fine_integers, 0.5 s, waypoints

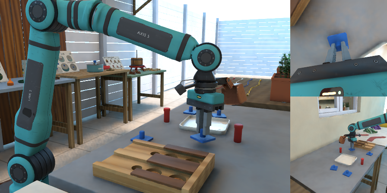R 653 302 54, 0 0 -100, -97 25 0, 16. Camera 1029 -351 304, -68 71 -19, 72 69 0
65350,30237,5445,19181,-24834,16,1638

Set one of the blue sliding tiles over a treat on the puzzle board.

56578,10751,8479,23009,-21360,41,938
